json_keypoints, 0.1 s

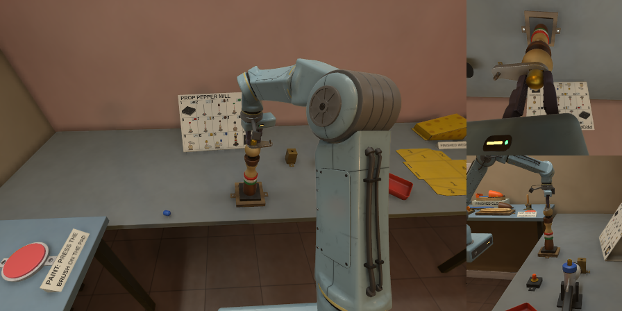R 599 98 300, 0 0 -100, -26 97 0, 26. Camera 25 181 737, 75 -3 -66, -5 -100 0
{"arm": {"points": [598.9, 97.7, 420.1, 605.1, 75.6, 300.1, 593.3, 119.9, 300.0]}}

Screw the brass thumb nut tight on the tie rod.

{"arm": {"points": [603.9, 97.9, 424.1, 602.9, 87.7, 304.1, 607.3, 107.2, 304.0]}}
